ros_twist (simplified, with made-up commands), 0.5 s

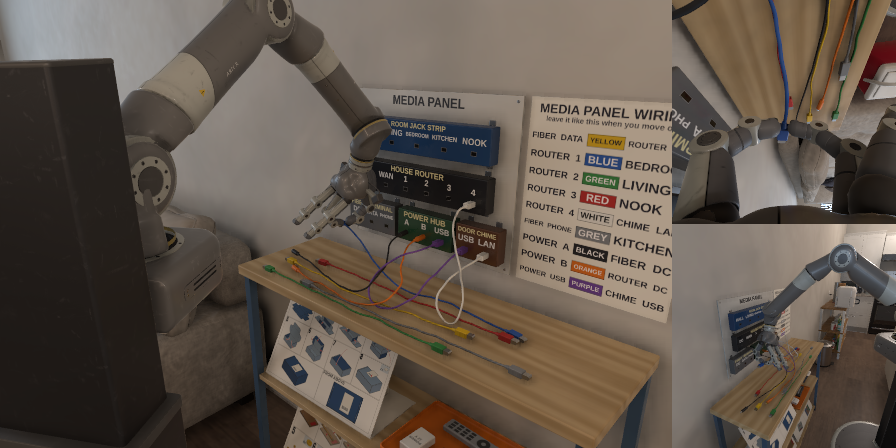R 696 -173 136, 21 29 -94, -72 69 5, 8, tips 0 -17 158, 30 127 155, 0 15 160, -30 126 155. Base. Camera -561 -465 582, 92 23 -33, 23 -97 -3

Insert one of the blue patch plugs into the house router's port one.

twist: {linear: {x: -0.028, y: -0.048, z: 0.051}, angular: {x: 0.01, y: -0.01, z: -0.67}}
gripper: {position: 0.000}
thumb: {thumb_x: 0.000, thumb_y: 0.000, thumb_z: 0.000}
index: {index_x: 0.000, index_y: 0.000, index_z: 0.000}
middle: {middle_x: 0.000, middle_y: 0.000, middle_z: 0.000}
ring: {ring_x: 0.000, ring_y: 0.000, ring_z: 0.000}
cmd_vel: {linear: {x: 0.000, y: 0.000}, angular: {z: 0.000}}
